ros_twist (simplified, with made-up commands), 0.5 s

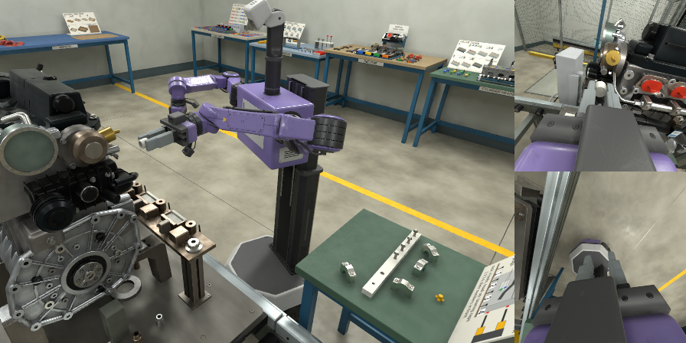R 319 -411 176, 0 0 -100, -50 -86 0, 30. L 583 326 461, 93 37 -5, 37 -93 2, 20. Base. Camera 690 1138 823, -40 -77 -49, -90 44 3

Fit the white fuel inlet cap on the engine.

right_twist: {linear: {x: 0.000, y: 0.000, z: 0.000}, angular: {x: 0.00, y: 0.00, z: 0.00}}
right_gripper: {position: 0.030}
left_twist: {linear: {x: 0.026, y: 0.006, z: 0.002}, angular: {x: 0.02, y: -0.03, z: -0.01}}
left_gripper: {position: 0.000}
cmd_vel: {linear: {x: 0.000, y: 0.000}, angular: {z: 0.000}}
